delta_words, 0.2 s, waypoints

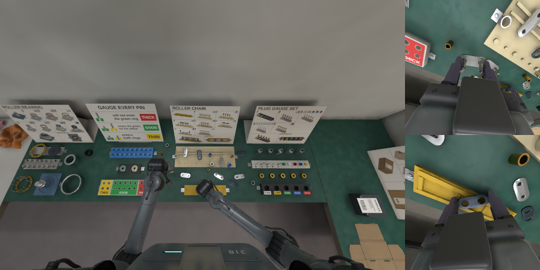R 10 918 4, -1 100 3, 78 -1 62, 72. L -211 849 96, 0 100 0, 94 0 33, 50. Base. Head 0 69. Camera 950, 0 93 36, 100 0 0

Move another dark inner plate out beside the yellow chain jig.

R left 4 up 20 away 31 tipnear 1 cw 14 close 8 L right 27 near 23 cw 11 close 8 B500500500 E501500
